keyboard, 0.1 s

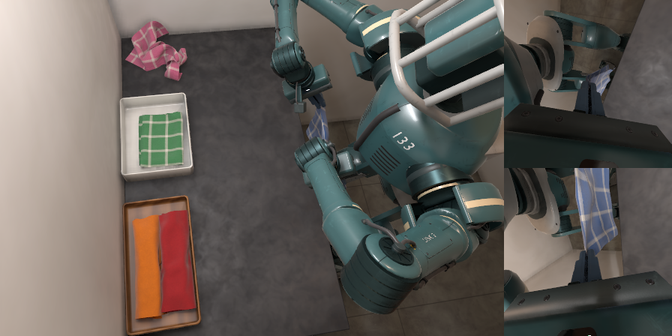R 234 864 593, 53 85 3, -84 53 -13, 3. L 267 866 368, 50 86 11, -85 51 -12, 2. Camera 1063, 5 91 42, 100 -6 0

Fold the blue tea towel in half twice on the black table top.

R> d4 f2 w1 l1 L> d5 f1 l1 x2
